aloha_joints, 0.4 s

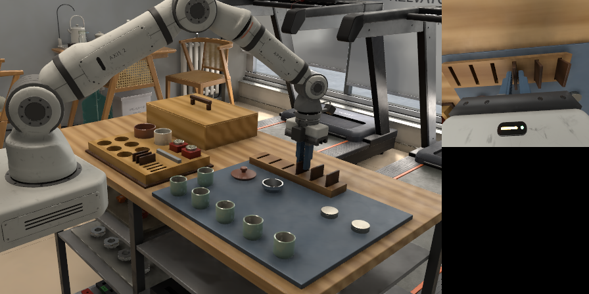R joints 25 55 72 0 53 -23, 668 -278 59, 0 0 -100, -2 -100 0, 14. Torso joints 505. Base. Camera -321 -987 554, 64 68 -35, 73 -68 2
[0.430, 0.960, 1.250, 0.005, 0.932, -0.409, 0.12, 0.505, 0.000, 0.000, 0.000]

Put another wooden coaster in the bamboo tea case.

[0.430, 0.958, 1.252, 0.005, 0.932, -0.409, 0.00, 0.504, 0.000, 0.000, 0.000]
